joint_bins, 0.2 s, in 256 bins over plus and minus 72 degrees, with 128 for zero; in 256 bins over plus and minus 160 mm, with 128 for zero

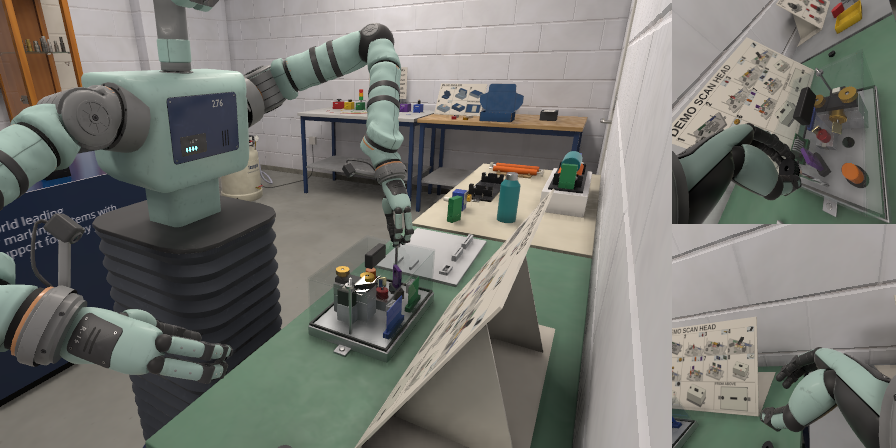R joints 14 69 -2 84 131 -58 28, 510 -418 211, 14 81 -57, 99 -17 0, 35, tips 13 15 104, 20 63 105, 6 63 105. L joints 111 51 -126 110 -137 24 -110, 486 101 134, -1 1 -100, -79 62 1, 18, tips 12 -26 104, 20 -56 106, 5 -58 105. Torso joints 315. Base. Camera 803 -643 469, -49 80 -36, 85 52 -2

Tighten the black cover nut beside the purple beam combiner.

128 128 128 128 128 128 128 113 128 128 128 128 128 128 128 128 128 142 111 98 113 146 69 123 10 128 128 128 128 128 128 128 129 128 128 128 128 128
